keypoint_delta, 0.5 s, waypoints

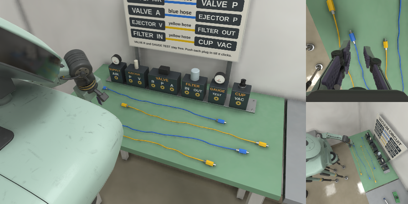R -255 593 701, -3 94 34, 61 -25 75, 28. Base. Camera 699, -4 65 76, 100 6 0

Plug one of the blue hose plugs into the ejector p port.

R500566558510503416485526434
